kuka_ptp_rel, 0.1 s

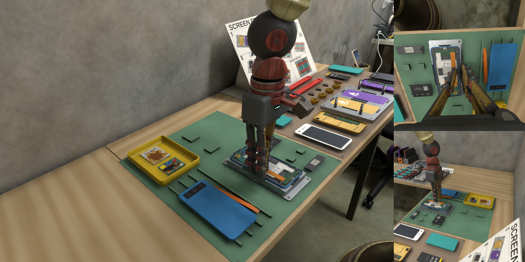R joints -22 31 39 87 4 20 46, 541 213 49, 3 3 -100, 46 88 4, 17. Torso joints 340. Camera 479 691 437, 34 -78 -52, -93 -35 -9

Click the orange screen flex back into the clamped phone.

PTP_REL {A1 -0.02, A2 0.16, A3 0.05, A4 -0.09, A5 0.01, A6 -0.11, A7 0.00}
